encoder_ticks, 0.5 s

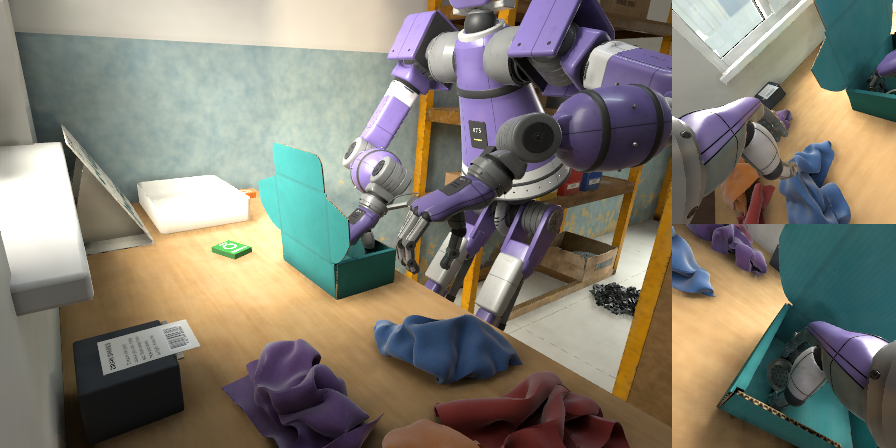R joints 54 13 -67 98 -3 -83 68, 451 46 759, 2 0 -100, 100 2 2, 63, tips 15 7 124, 21 85 126, 4 85 125, -13 85 121. L joints 54 75 -44 113 61 -40 16, 490 298 893, 9 -4 -100, -92 37 -10, 44, tips 15 -18 124, 21 -77 125, 4 -77 125, -12 -77 122. Torso joints 439. Base. Camera 932 722 1155, -51 -79 -33, -84 54 2
2665,2190,1282,3164,2011,1108,2817,63,15,7,124,21,85,126,4,85,125,-13,85,121,2658,2905,1548,3330,2745,1589,2235,44,15,-18,124,21,-77,125,4,-77,125,-12,-77,122,439,0,0,2048

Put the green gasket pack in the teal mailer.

2681,2191,1300,3238,2018,1032,2793,64,15,7,124,21,86,126,4,85,125,-13,86,121,2658,2904,1548,3330,2745,1589,2235,44,15,-17,124,21,-77,125,4,-77,125,-12,-77,122,439,0,0,2048
